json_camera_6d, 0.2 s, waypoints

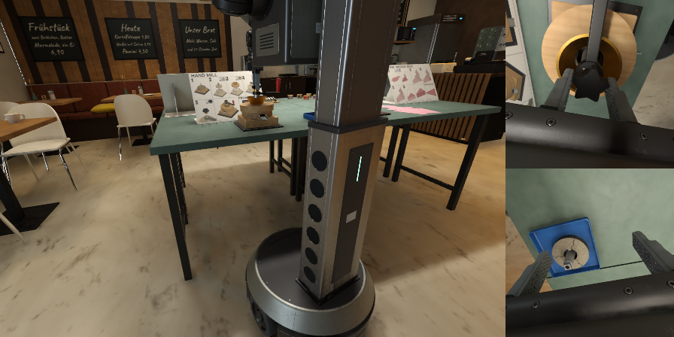R 266 -526 1237, 4 92 40, -30 -37 88, 110. L 18 -404 1131, 4 92 39, 21 38 -90, 44. Base. Camera 1049, -4 -92 -40
{"right": {"position": [0.266, -0.526, 1.237], "rotation": [-0.954, 0.151, -0.258, -0.296, -0.369, 0.881], "gripper": 0.110}, "left": {"position": [0.018, -0.404, 1.131], "rotation": [0.976, -0.118, 0.183, 0.215, 0.377, -0.901], "gripper": 0.044}, "base": [0.000, 0.000, 0.000]}

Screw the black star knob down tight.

{"right": {"position": [0.266, -0.526, 1.237], "rotation": [-0.955, 0.151, -0.257, -0.296, -0.369, 0.881], "gripper": 0.110}, "left": {"position": [0.017, -0.404, 1.132], "rotation": [0.944, 0.099, -0.314, -0.327, 0.390, -0.861], "gripper": 0.034}, "base": [0.000, 0.000, 0.000]}
